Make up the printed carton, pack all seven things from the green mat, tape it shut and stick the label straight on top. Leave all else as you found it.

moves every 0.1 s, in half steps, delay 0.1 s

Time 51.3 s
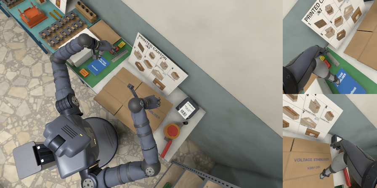C573 R537724299500600500591500541096t515488623i521606624m504606625r487607622l472604602e536701215 L471737383500600500409500459096t515512623i521394624m504394625r487393622l472396602e391744374

hold
R500498500 L500496500
R500490500e500490500 L500490500e500490500
R500480498e500480500 L500482500e500482500
R500472498e500472500 L500472498e502474500
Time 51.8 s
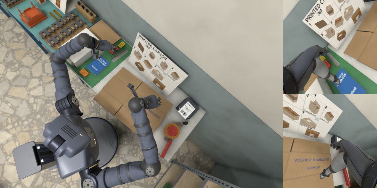C573 R537722299500600500591500541096t515488623i521606624m504606625r487607622l472604602e536700215 L471735383500600500409500459096t515512623i521394624m504394625r487393622l472396602e391742374

R500464498e500466500 L500464498e500466500
R500456500e498458500 L500456500e498456500
R500450500e496454501 L500450500e496446499
R500456500e498458500 L500454498e496452501
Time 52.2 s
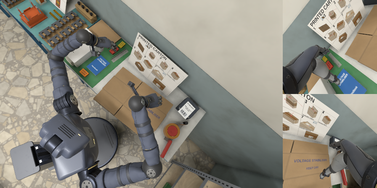C573 R537712299500600500591500541096t515488623i521606624m504606625r487607622l472604602e535690215 L471725383500600500409500459096t515512623i521394624m504394625r487393622l472396602e391731374

R500462498e500462500 L500462498e500462500
R500464500e502464500 L500462500e500464500
R500460500e502462500 L500460502e500460500
R500458500e500460500 L500460500e500460500
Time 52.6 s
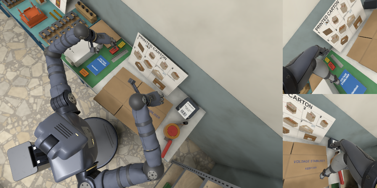C573 R537705299500600500591500541096t515488623i521606624m504606625r487607622l472604602e535684215 L471717383500600500409500459096t515512623i521394624m504394625r487393622l472396602e390725373

R500460498e500460500 L500462498e500462500
R500460500e500460500 L500460498e500460500
R500462500e500460500 L500460500e502462500
R500460500e500460500 L500458500e500460500
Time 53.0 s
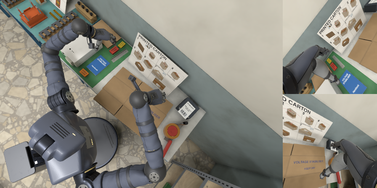C573 R537694299500600500591500541096t515488623i521606624m504606625r487607622l472604602e535672215 L471707383500600500409500459096t515512623i521394624m504394625r487393622l472396602e390713373

R500460498e500460500 L500460500e500460500
R500462498e500462500 L500462500e500462500
R500464500e500462500 L500464500e500464500
R500460500e500460500 L500460500e500460500
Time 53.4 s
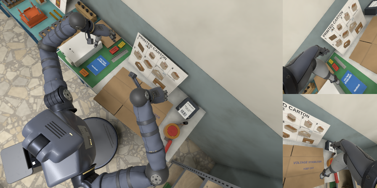C573 R537686299500600500591500541096t515488623i521606624m504606625r487607622l472604602e535664215 L471699383500600500409500459096t515512623i521394624m504394625r487393622l472396602e390705373

R500460500e500460500 L500460500e502462500
R500460500e500462500 L500460498e500462500
R500464500e500464500 L500464498e500464500
R500464498e500464500 L500462500e500464500
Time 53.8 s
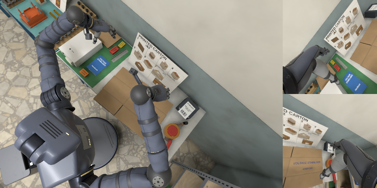C573 R537678299500600500591500541096t515488623i521606624m504606625r487607622l472604602e535657215 L471691383500600500409500459096t515512623i521394624m504394625r487393622l472396602e390698374

R500462498e500462500 L500462500e500462500
R500462500e500462500 L500462500e500464500
R500462500e500462500 L500464498e500464500
R500462500e500462500 L500462498e500462500
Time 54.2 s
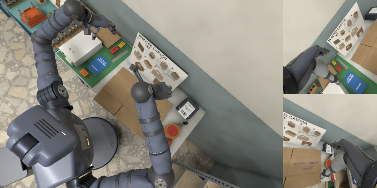C573 R537670299500600500591500541096t515488623i521606624m504606625r487607622l472604602e535649215 L471683383500600500409500459096t515512623i521394624m504394625r487393622l472396602e391690374

R500462500e500462500 L500460500e500460500
R500462498e500462500 L500462500e500464500
R500468498e502466500 L500468500e502472500
R500476500e504470499 L500476500e506482501
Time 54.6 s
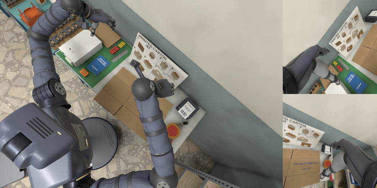C573 R537661299500600500591500541096t515488623i521606624m504606625r487607622l472604602e535639215 L471674383500600500409500459096t515512623i521394624m504394625r487393622l472396602e391680374

R500486500e504480499 L500486500e504490501
hold
hold
hold
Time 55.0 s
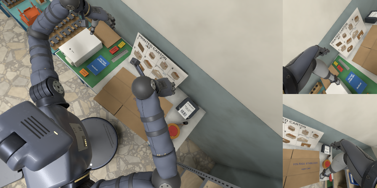C573 R537659299500600500591500541096t515488623i521606624m504606625r487607622l472604602e536636215 L471672383500600500409500459096t515512623i521394624m504394625r487393622l472396602e391679374

hold
hold
B499500500
B491500503
B477500508
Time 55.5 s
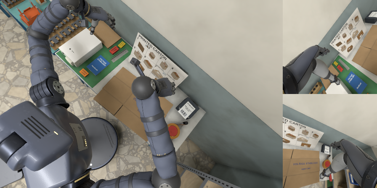C573 R536660299500600500591500541096t515488623i521606624m504606625r487607622l472604602e535636214 L470672383500600500409500459096t515512623i521394624m504394625r487393622l472396602e390679373

B463500514
B453499519
B445499522
B442499521
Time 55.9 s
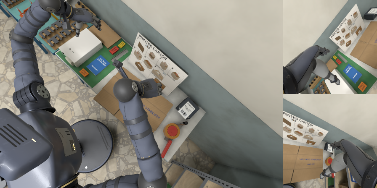C573 R514659296500600500589500546096t515488623i521606624m504606625r487607622l472604602e518636212 L444672377500600500411500454096t515512623i521394624m504394625r487393622l472396602e365679362

R502500500 B444499520
B450499518
R508502501 B460499514
B473500509
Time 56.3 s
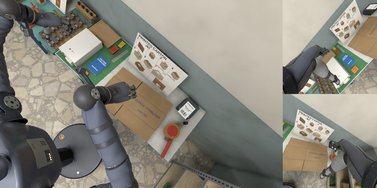C573 R492659291500600500586500550096t515488623i521606624m504606625r487607622l472604602e503636208 L418672368500600500414500450096t515512623i521394624m504394625r487393622l472396602e343679352

B488500504
B499500507
B505500520
B508500536
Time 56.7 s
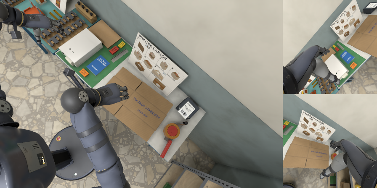C573 R487659293500600500585500553096t515488623i521606624m504606625r487607622l472604602e498636210 L410672367500600500415500447096t515512623i521394624m504394625r487393622l472396602e332679346

R495500505 L494500503 B511500550
L488498500 B513500560
R492498501 B514501567
R500500502 L500500500 B515501569
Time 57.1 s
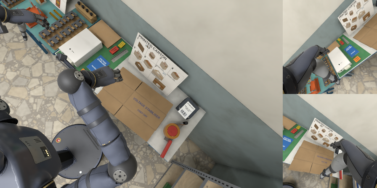C573 R477659310500600500576500565096t515488623i521606624m504606625r487607622l472604602e501636226 L390672372500600500424500435096t515512623i521394624m504394625r487393622l472396602e320679341

B515501567
L502500500 B514501561
B512500552
B509500539
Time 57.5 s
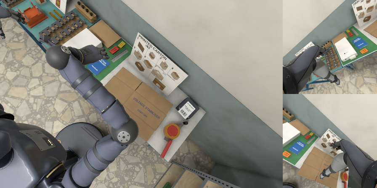C573 R461659333500600500560500580096t515488623i521606624m504606625r487607622l472604602e501636258 L362672374500600500440500420096t515512623i521394624m504394625r487393622l472396602e298680327

R501498496 L502498498 B505500525
hold
R505498493 L506498497
hold
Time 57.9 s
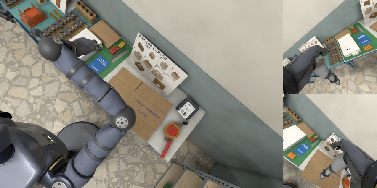C573 R457659336500600500556500583096t515488623i521606624m504606625r487607622l472604602e500636264 L356672373500600500444500417096t515512623i521394624m504394625r487393622l472396602e294679324

R502500498
hold
hold
hold
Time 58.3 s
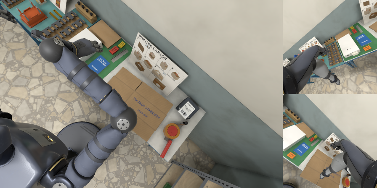C573 R457659336500600500557500582096t515488623i521606624m504606625r487607622l472604602e500636264 L357672374500600500443500418096t515512623i521394624m504394625r487393622l472396602e294679324

hold
hold
Lt507496501i500497499m500499500
Lt537474501i501491496m500491499r500496499
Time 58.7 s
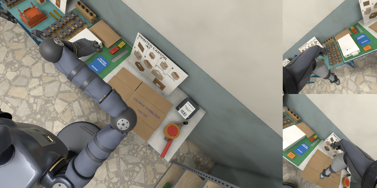C573 R457659336500600500557500582096t515488623i521606624m504606625r487607622l472604602e500636264 L357672373500600500443500418096t517511623i521394624m504394625r487393622l472396602e294679324

Lt557443487i503475486m500478495r499487495l497496497
Lt549419467i505470479m500461483r497472485l494491493
Lt510413453i504473478m500465479r496470480l490484486
Lt486440464l491484485
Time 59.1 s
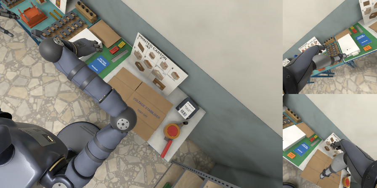C573 R457659336500600500557500582096t515488623i521606624m504606625r487607622l472604602e500636264 L357672374500600500443500417053t580428593i525365607m504355611r485366608l466389597e294679324

Lt479470483m501492491r498490491l494490489
Lt487490496i501495494r499495495l497495494
Lt492496499i501495494l498497496
Rt507504501i500503499m500501500 Li501497496m500499500l499497497
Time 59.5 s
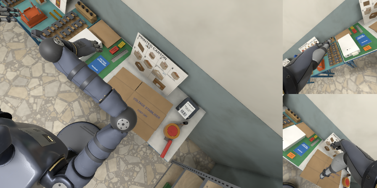C573 R457659336500600500557500582096t515488623i521606624m504606625r487607622l472604602e500636264 L357672374500600500444500417030t558398576i526360601m505347602r483355598l461379588e294679324

Rt537527501i501509496m500509499r500504499 Lt498498499i501497496
Rt558557487i503525486m500522495r499513495l497504497 Li500497496l500498497
Rt549581467i505530479m500538483r496528485l494509493
Rt509586453i504527478m500535479r496530480l490516486 Lt500500499l500500499
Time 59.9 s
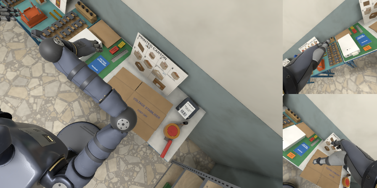C573 R457659336500600500557500582073t575541611i524627613m504631619r486622616l469607601e500636264 L357672373500600500443500417029t556396575i526359600m505346602r483355597l460377585e294679324

Rt485560464r497521484l491516485
Rt481531481m501508492r498510490l494511489 Li501497496
Rt487512492i501505494m501503497r499505495
Rt492505498i501505494l499503496
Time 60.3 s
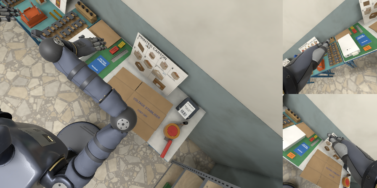C573 R457659336500600500557500582030t562600576i526639602m504652603r483643599l461621588e500636264 L357672373500600500443500418029t556396574i526359600m505346602r483355597l460377585e294679324

R510516501504502512500t496502499i501503496m500501499e519510489 L508508497497500492500t499500500
R523540503506502527500t497502498i501503496e549538475 L517518494493500479500
R542570500512506553500t499500500i500503496 L535536491482502458500
R562598497515512579500t500500501 L555556486469504440500t499499500
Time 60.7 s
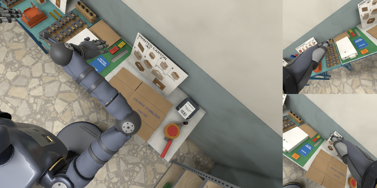C573 R460667336479598505558508581028t555604573i527641600m505653602r482645597l461622587e510645258 L361676372518598493443504418029t555396574i527359600m505346602r483355597l460377585e298691325

R573610490517520591500 L572572480456506431500
R570606478513524593500 L581580474446508433500t500499500
R560596465511528593500 L584582468440510446500t501500500
R552588456507532592500i501503496 L587582459438512462500
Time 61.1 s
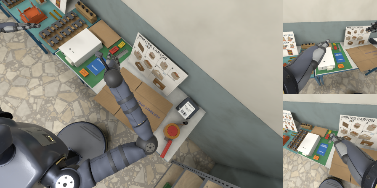C573 R473689333424560523554540574029t555604575i526641600m505653602r482645597l461622587e528679234 L380692365558569457440500420028t556396574i527359600m505346602r483355597l460377585e313720321

R548580451503536591500 L590578451443510482500t501501500
R545574449498538589500 L593572444452506505500t499500500
R543568445495540590500 L592566435465502525500
R538562442492540588500e483538383 L587562427477498538500e516500512
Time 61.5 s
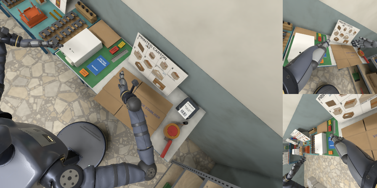C573 R482702324411509545538569562029t555604575i527641600m505653602r482645597l461622587e529695212 L398706354557548434436475427029t555396574i527359600m505346602r483355597l460377585e319728317

R534556439490542586500 L580558422490496546500e520492525
R530552439486542587500 L574554423501494550500e530484540
R528550441484542587500 L564550426509494551500e540478551
R526548444482544585500 L559546429515494548500e543464561
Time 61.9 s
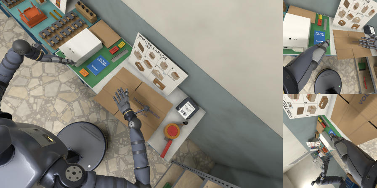C573 R490712312441462571502588548029t555604575i527641600m505653602r482645597l461622587e525701188 L415719337540562432452451427029t555396574i527359600m505346602r483355597l460377585e324727322

R524544444480544584500 L553544432518496544500e550452566
R523542446478544584500 L547546435522498541500e568454563
R521540451478544584500 L542546438521500537500e582462553
R522538454478544584500 L538542440521502533500e591470542
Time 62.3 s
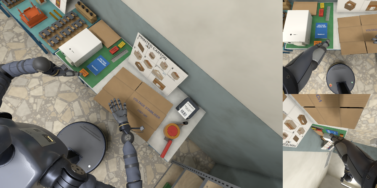C573 R498721300497455589460583540029t555604575i527641600m505653602r482645597l461622587e516705172 L425730323518581444471450418029t555396574i527359600m505346602r483355597l460377585e336718336

R524538458475546582500 L533540445522504527500e589474532
R525538464475548582500 L527538450521504523500e584472524
R524536468475548580500 L523538450521506521500e583472519
R522534473475548578500 L523542448521510521500e590472509
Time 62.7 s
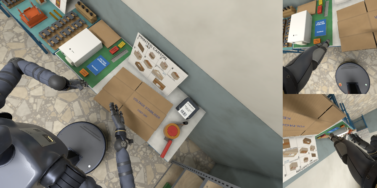C573 R506731291554494584429551549029t555604575i527641600m505653602r482645597l461622587e510706162 L432740310497592460479460411029t555396574i527358600m505346602r483355597l460377585e361710344

R525536478472550577500 L522550440523518519500e597470502
R528536484472552575500 L523560432527524516500e608464495
R529536488472552573500 L516574425528538510500e603468487
R527536492472554571500 L503588421524556501500e577494475
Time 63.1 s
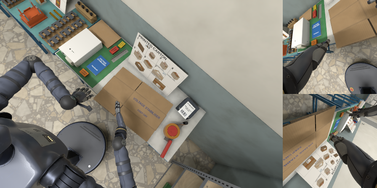C573 R512740286571540559430525567029t555604575i527641600m505653602r482645597l461622587e512706165 L436751299482596478469473409029t555396574i527358600m505346602r483355597l460377585e378705344

R526536496469556567500 L488586429515564490500e532514481
R524536501467558565500 L476574447501564482500e486514500
R523534505465562564500 L473554467492554483500
R521534509462564560500 L477536483490540487500
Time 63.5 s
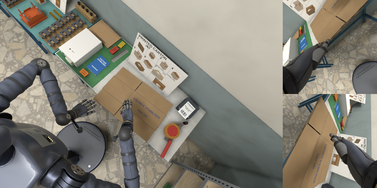C573 R518751284550586509461514591029t555604575i527641600m505653602r482645597l461622587e514717181 L433770285485599495426485434029t555396574i527358599m505346602r483355597l460377585e384705342

R518532510457566557500 L487520492491524491500
R513530508453566551500
R507520509457558540500
R501510506465542527500
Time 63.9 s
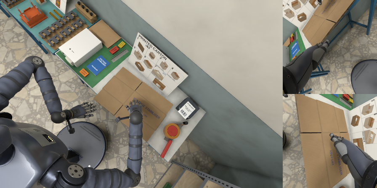C573 R519758284508593464497536593029t555604575i527641600m505653602r482645597l461622587e514724203 L431772284488599492419486443029t555396574i527358599m505346602r483355597l460377585e379705344

R500504502480524513500
R500502500492508503500
R500500498
hold
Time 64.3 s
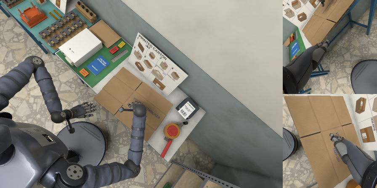C573 R519758284498589455504545589029t555604575i527641600m505653602r482645597l461622587e514724209 L431772284488599492419486443029t555396574i527358599m505346602r483355597l460377585e379705344

hold
L500500500
R500502500 L500502500
R500514498 L503508504
R499526494 L507514507
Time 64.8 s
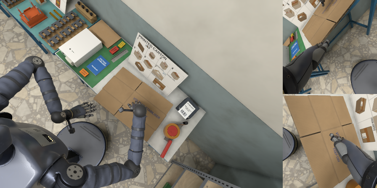C573 R519759284498589455504545589029t555604575i527641600m505653602r482645597l461622587e513725208 L432773284488599492419486443029t555396574i527358599m505346602r483355597l460377585e379705344

R499532492 L510518511
R497534492 L510518513
R497534490 L510516515
R494530487 L510514515e500494502
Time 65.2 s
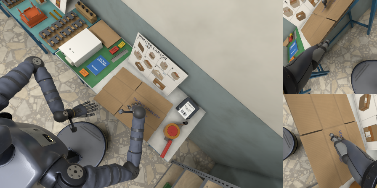C573 R519765283498589455504545589029t555604575i527641600m505653602r482645597l461622587e512726206 L433776286488599492419486443029t555396574i527358599m505346602r483355597l460377585e378705344

R492524487500502500500 L508510517e499490504
R486524488498504500500m500498502 L507508521
R478522499496506501500m501497504 L503506532
R467520511492508503500m502495507 L496504545
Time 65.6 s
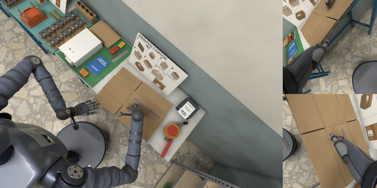C573 R517769280498591458507542591031t555604575i527641600m502658596r482645597l461622587e510728201 L435778290488599492419486443028t555396574i527358599m505347603r483355597l460377585e376703345

R458516520490510503500m504494508 L493502553m498500500
R457516522490510503500m508495507 L490500556m497500499
R460514520489508506500m511494508 L486498546m496500499e468474515
R467514513489506506500m513493509 L484496527m496498497
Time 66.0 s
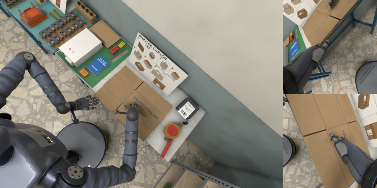C573 R511770284495592460516540590030t555604575i527641600m495657596r482645597l461622587e508730204 L434778299489599492419486443028t555396574i527358599m506348604r483355597l460377585e370700348

R480514505m515493509 L483490496502498498500
R490514497m517492510 L490492471505498491500
R493514497m519492510 L513508452511496480500m501500500
R493514497m519491510 L542526440518494471500m502500501e558580453
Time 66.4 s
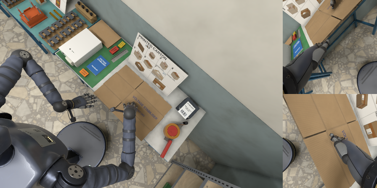C573 R508770286494592461521540589030t555604575i527641600m494656597r482645597l461622586e507732205 L431777298494600495419492442029t555396574i527358599m502346601r483355597l460377585e369704347

Rm520491511 L561538433521494465500e574592435
Rm520490511 L571542431525492460500e565600418
Rm520489511 L573544431524492458500e538612398
Rm520489512 L567542434523492460500m500500499e511608389
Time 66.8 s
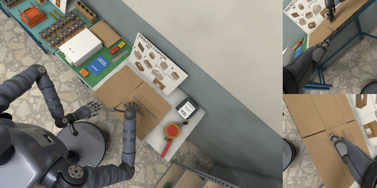C573 R509770286494592461521539589030t555604575i527641600m498656598r482645597l461622586e507732205 L443784286517598510423520439029t555396574i527358599m504346602r483355597l460377585e380719335

Rm518488513l499501498 L551534448518494467500e498584403
Rm518487512 L535524465513496478500m500500499e494554430
Rm519486513 L518514485507498489500
Lm500500501
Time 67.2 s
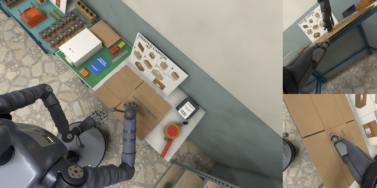C573 R509770286494592461522539589030t555604575i527642600m499656599r482645597l460622587e507731205 L456791274539589525434545440029t555396574i527358599m504346601r483355597l460377585e381738315

Rm520486512
Rm521486512
Rm521485512
Rm518485512 L500500502i500498498m500500499
